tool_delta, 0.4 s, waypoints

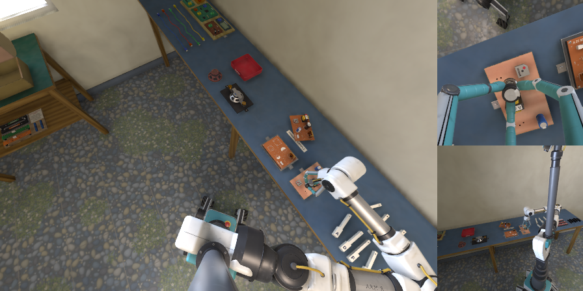R 450 917 160, 0 100 0, 30 0 96, 22, tips 0 -15 198, 14 9 199, -16 11 199. Base. Camera 1008, -1 93 38, 100 1 0

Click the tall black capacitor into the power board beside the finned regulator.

R568588494500500500515t500529488i461476478m540474477 B500500500
